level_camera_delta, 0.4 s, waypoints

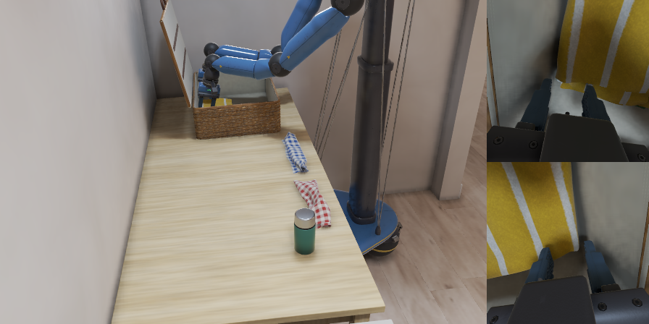R -237 848 2055, -24 97 -2, -97 -24 -9, 44. L -221 847 1877, -24 97 -2, 97 24 9, 44. Base. Camera 926, -3 52 86, 100 6 0

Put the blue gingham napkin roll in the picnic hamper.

R531391504500501502500 L532392501499501501500 B500500500
